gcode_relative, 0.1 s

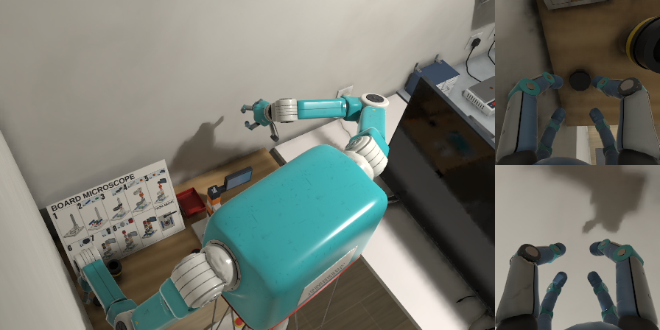R 488 -285 1171, 71 0 -70, 56 60 57, 44, tips 0 -29 123, 29 0 123, 0 29 123, -29 0 123. L 404 424 843, 3 6 -100, 50 -86 -4, 52, tips 0 33 123, 33 0 123, 0 -32 123, -33 0 123. Base. Camera -352 557 2414, 43 -44 -79, -64 -77 8

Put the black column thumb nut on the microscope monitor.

T1 G91 G1 X0.0 Y0.0 Z0.0 A0.0 B0.0 C0.0 S43.6
T2 G91 G1 X-1.6 Y-0.1 Z-9.4 A0.0 B0.1 C1.5 S52.0
